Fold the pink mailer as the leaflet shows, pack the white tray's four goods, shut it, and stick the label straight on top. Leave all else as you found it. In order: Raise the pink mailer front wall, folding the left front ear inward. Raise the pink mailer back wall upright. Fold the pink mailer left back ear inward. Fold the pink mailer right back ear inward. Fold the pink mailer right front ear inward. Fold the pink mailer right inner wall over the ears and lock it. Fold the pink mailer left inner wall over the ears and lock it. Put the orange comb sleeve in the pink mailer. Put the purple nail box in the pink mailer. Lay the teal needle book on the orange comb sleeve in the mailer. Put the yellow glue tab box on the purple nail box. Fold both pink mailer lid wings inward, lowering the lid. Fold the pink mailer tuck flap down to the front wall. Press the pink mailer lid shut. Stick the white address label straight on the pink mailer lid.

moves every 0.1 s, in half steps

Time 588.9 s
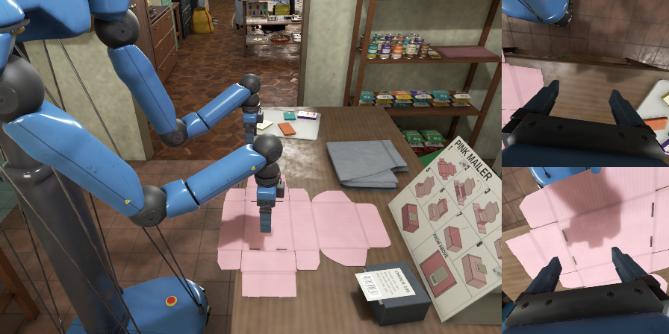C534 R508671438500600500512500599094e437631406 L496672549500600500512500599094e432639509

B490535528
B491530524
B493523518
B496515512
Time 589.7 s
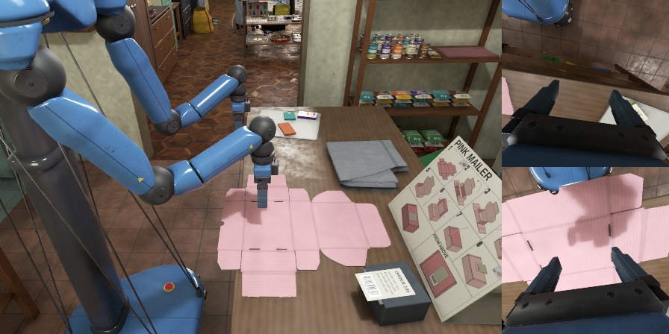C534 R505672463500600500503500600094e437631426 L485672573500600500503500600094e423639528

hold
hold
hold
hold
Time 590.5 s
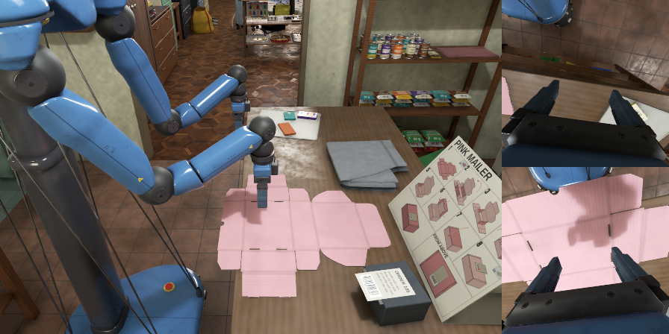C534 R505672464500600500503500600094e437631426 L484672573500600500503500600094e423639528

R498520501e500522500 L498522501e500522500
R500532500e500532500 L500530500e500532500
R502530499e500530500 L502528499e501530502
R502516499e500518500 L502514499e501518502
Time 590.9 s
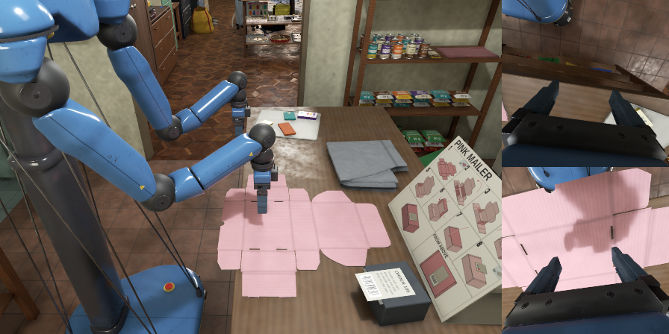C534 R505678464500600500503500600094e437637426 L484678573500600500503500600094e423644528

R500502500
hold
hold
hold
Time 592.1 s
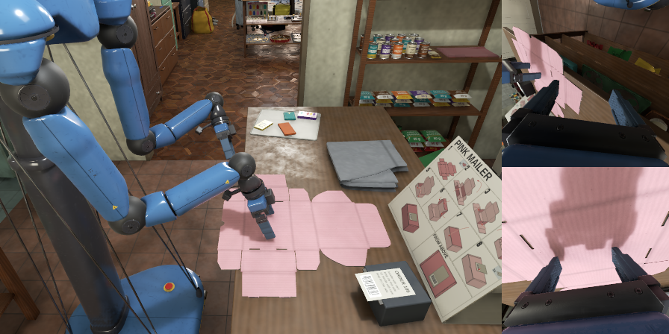C534 R511689448534594499502500600094e420646415 L477680527529570434506567574094e402649513

R498516501 L477510383417500505500
R497504499 L481522401417502507464
L493542428427494505500
L507560453437484502500
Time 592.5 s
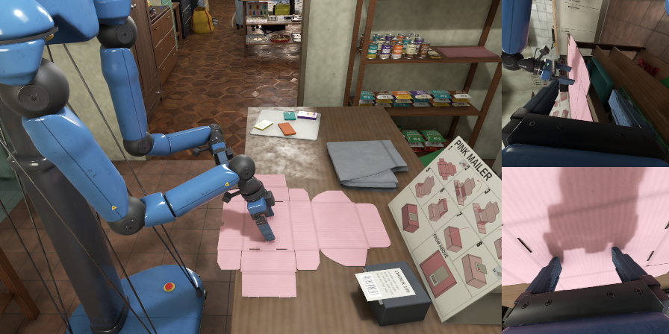C534 R511690448534594499502500600094e419646415 L475687507530523407502597525094e400649511

L514568463448482502500
L516574464466484502500
L516574464479488503500
L514564467490494502500
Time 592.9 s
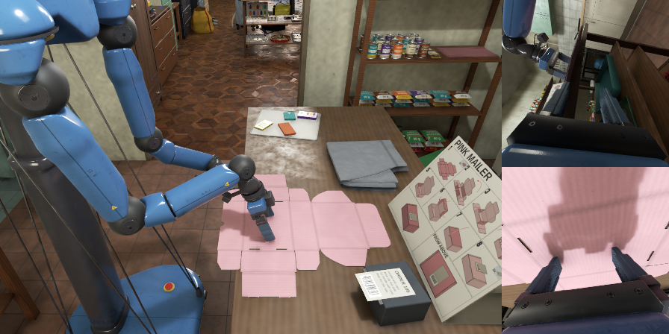C534 R511690448534594499502500600094e419646415 L478703499540500408500600500058e407649517

L510548473498498501500
L505526487
L501508497
hold
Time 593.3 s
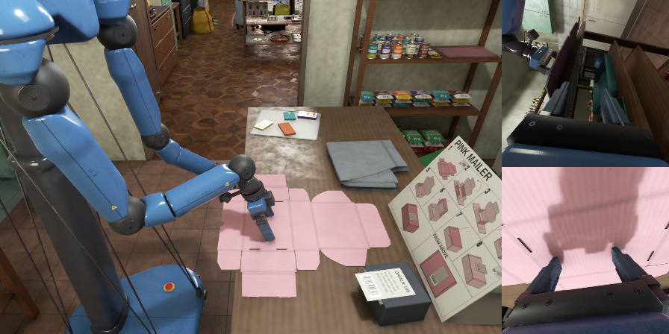C534 R511690448534594499502500600094e419646415 L479708497540500408500600500058e413648521

hold
L506480484
L512456468501498502500
R500502500 L507442472
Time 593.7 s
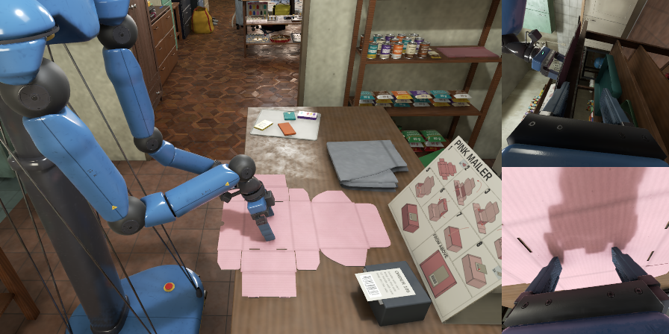C534 R511690448534594499502500600094e419646415 L481703493540501409499600500058e407649516

L502438481500496500500
L501442478499492498500
L500450467499486498500
L499470450499478498500
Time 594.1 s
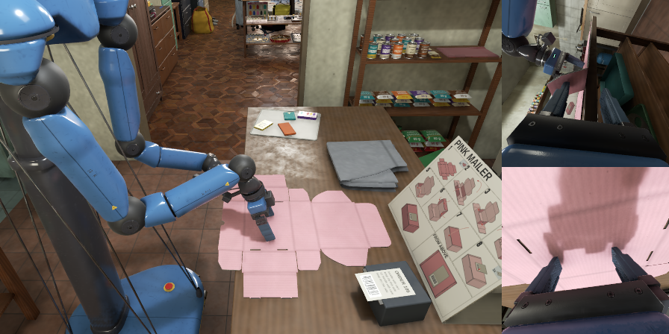C534 R511690448534594499502500600094e419646415 L481690486548501412500600501058e394648509

L498488437497472499500
L498496433497468499500
L499498435499468498500
L497502442500472500500
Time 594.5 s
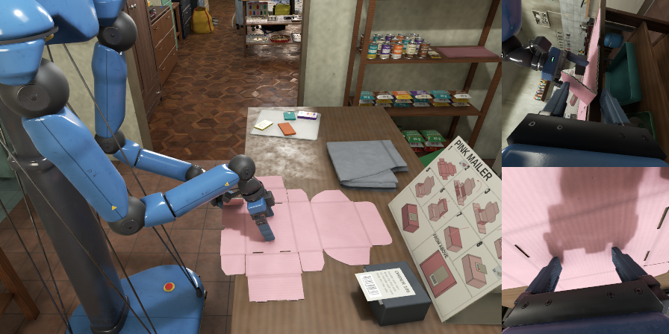C534 R511690448534594499502500600094e419646415 L481688472567500425501600500058e377645510

L496506453501476502460
L496508473501486502460
L498508490500496500460
L499508498
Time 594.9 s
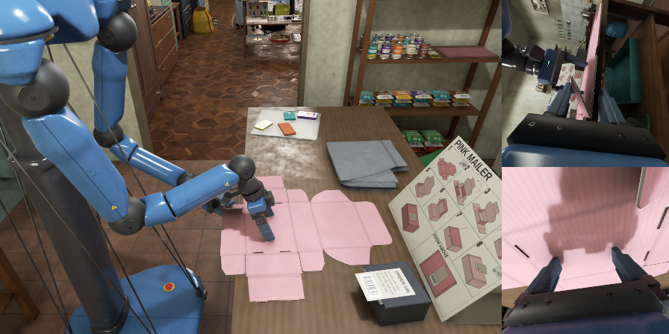C534 R511690448534594499502500600094e419646415 L481689467573500431500600500050e373644518

L500506500502500499460
L500504500503500501465
R500500500503504501500 L502502499501500502500
R499484494512520508500 L502500499501500502500
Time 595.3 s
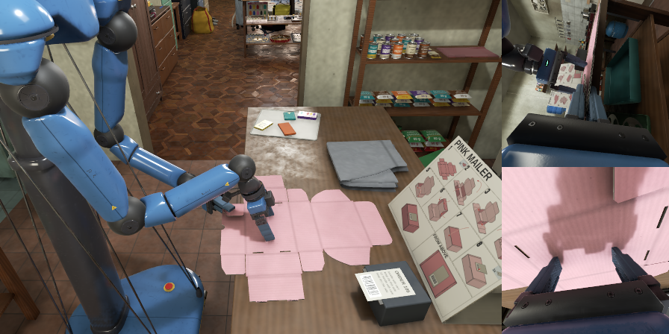C534 R511690448534594500503499600094e419646415 L480690467573500431500600499011e374644518

R497468484523540516500 L502500499502500508500
R494452472532556523500 L500496500504500522500
R490448465537564527500 L500490500506500537500
R487456462535564528500 L501490502504500542500
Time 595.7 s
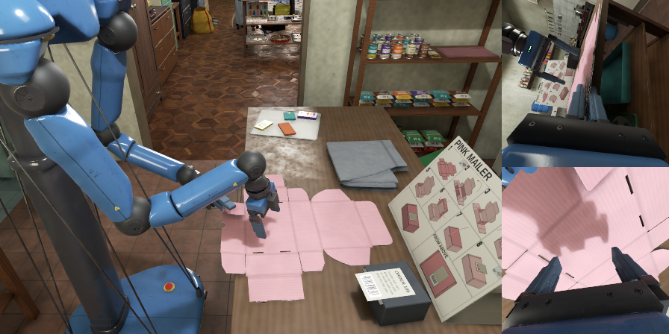C534 R509679442518597513548479585094e424645413 L481688467571514431481598499011e370643519

R484470461532560527500 L503490505504500542500
R484478457532560527500 L504490505505500544500
R485480452530560528500 L505490506506500548500
R481482449531560530500 L505490506505502553500
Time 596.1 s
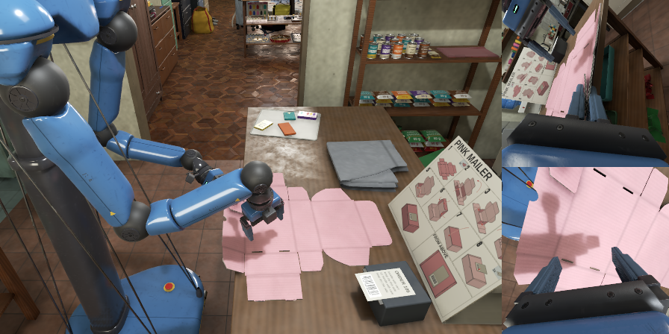C534 R506675433509595529581477553094e426645408 L482685468565533431454589500011e368642517

R480482447532562531500 L506488508504504562500
R481480445532564531500 L505484511504504566500
R485480443537568532500 L500480513502506561500
R486480440540572530500 L492476512500508553500
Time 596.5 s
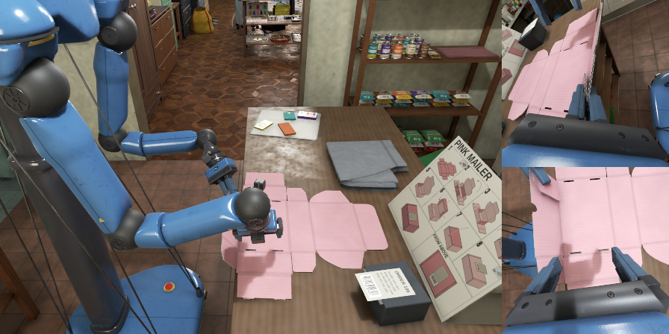C534 R501670419507585553600495495094e423645402 L483680470539558429418557502010e378646514

R483476439541570532500 L487472510497512546500
R483476439543568535500 L483468510493514538500
R487478442544566539500 L477466508492514526500
R490482445546562543500 L473468504491514513500
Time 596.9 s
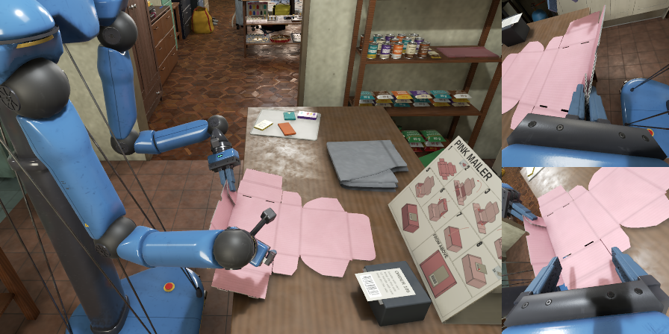C534 R499665407517569570585526454094e418646397 L479674473519562424407537507010e389648512

R494488452549554548500 L475470503489512509500
R497496460551548549500 L477470502489510509500
R506510464554540550500 L481474502489510509500
R517524470555534552460 L483478501491510509500
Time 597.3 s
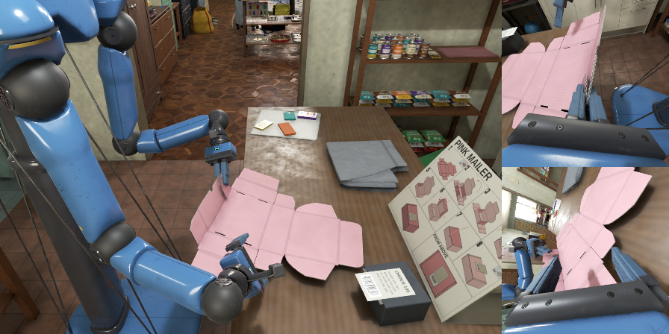C534 R498664398524546585546572448094e418646392 L474668473509556418406532512010e391648512

R529538482553536548460 L489486501
R536546492549536539460 L493492499497504503500
R530540499540530530460 L496496500497502503500
R522528501527520521500 L498498501
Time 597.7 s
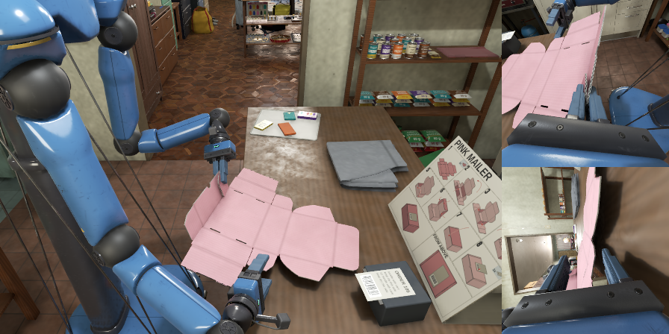C534 R506674395537520591507597476054e421644389 L472665473505554416406530514010e391648512

R512514501513510509500
R503504501
hold
hold
hold
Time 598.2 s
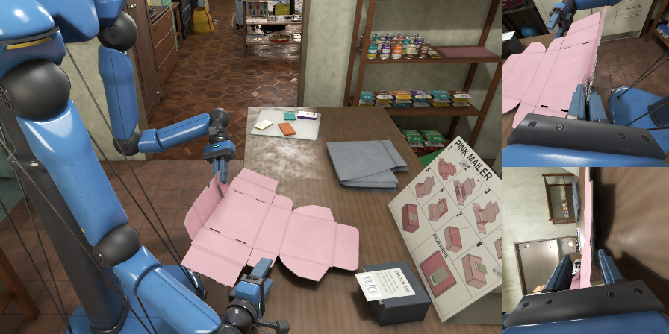C534 R506675395539518591504598479050e422644388 L472665473505554416406530514010e391648512

R502500504
R511504524501492502500
R521510545503484503500
R528512555503478503500
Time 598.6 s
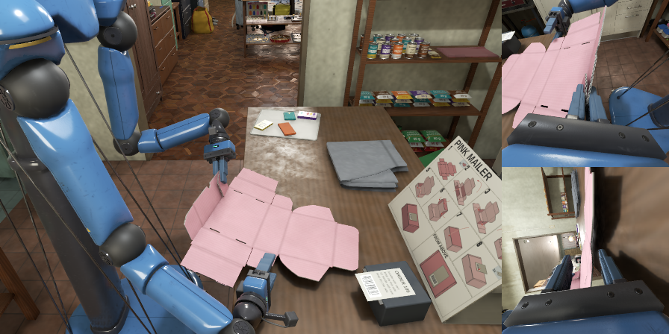C534 R509677402531517594504598481050e426643388 L472665473505554416406530514010e391648512

R529514559503478503500
R528514562503478503500
R527512558503478503500
R524510548502480504500
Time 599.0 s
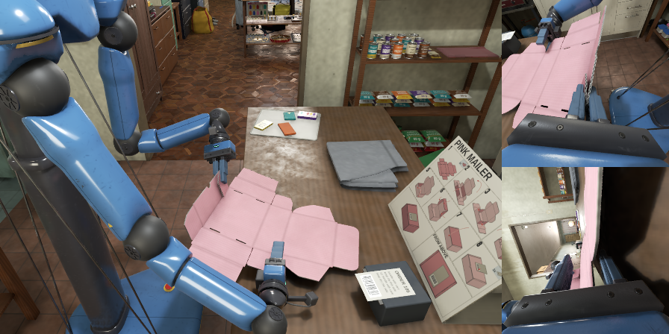C534 R516679415514514598505599485050e440637387 L472665473505554416406530514010e391648512

R519508537501486502460
R509504520500492500460
R503500505500498500460
hold
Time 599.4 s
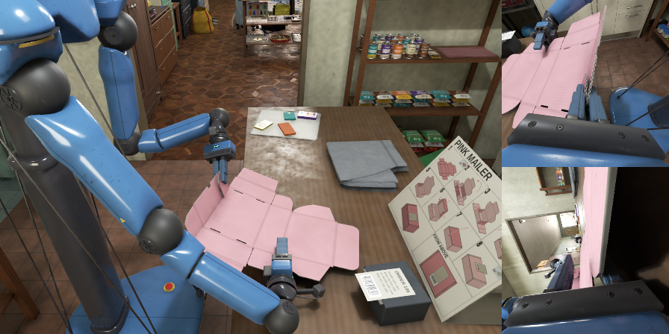C534 R518680419509514599505599486039e448632386 L472666473505554416406530514010e391648512

R500500500500500500460
R500500500500500500469
hold
hold
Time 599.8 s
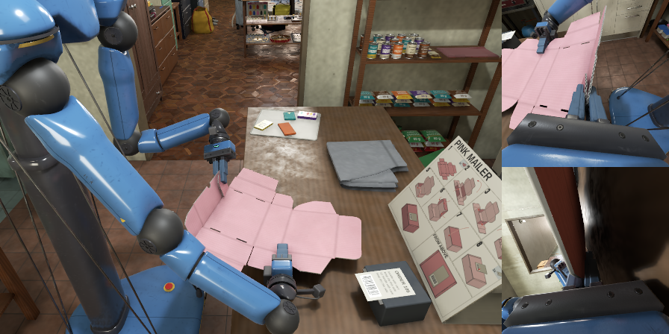C534 R518680419508514599505599486006e449631386 L472666473505554416406530514010e391648512

R498498501499500498500
R499490503496498486500 L499502498
R502484504494496472500 L499506498502500499500
R501480506493496461500 L497512499505500496500
